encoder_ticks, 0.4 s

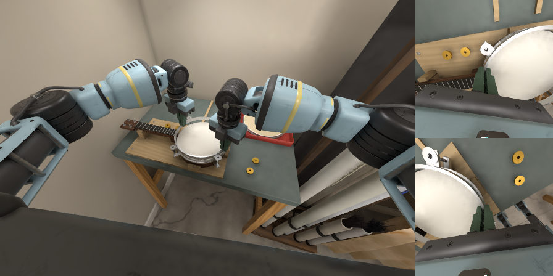R joints 108 12 -92 87 -93 88 -75, 491 -7 88, 0 0 -100, -51 -86 0, 4. L joints 104 26 -84 71 84 -91 -166, 597 176 86, -1 0 -100, -51 -86 1, 4. Torso joints 452. Base. Camera 164 11 503, 65 9 -75, 14 -99 0
3278,2189,1007,3032,994,3046,1190,4,3233,2342,1094,2852,2999,1008,159,4,452,0,0,2048

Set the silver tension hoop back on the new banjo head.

3270,2189,1002,3033,986,3039,1186,0,3226,2341,1092,2852,2992,1014,164,0,452,0,0,2048
